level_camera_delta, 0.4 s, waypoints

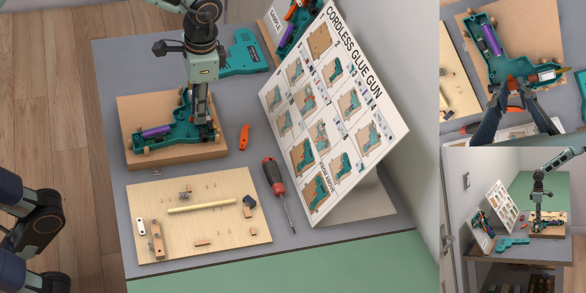R -19 983 1012, -1 100 0, -21 -1 98, 22. Base. Camera 1880, 2 73 68, 100 -3 0

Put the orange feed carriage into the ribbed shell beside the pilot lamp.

R500509500500500500494 B500500500
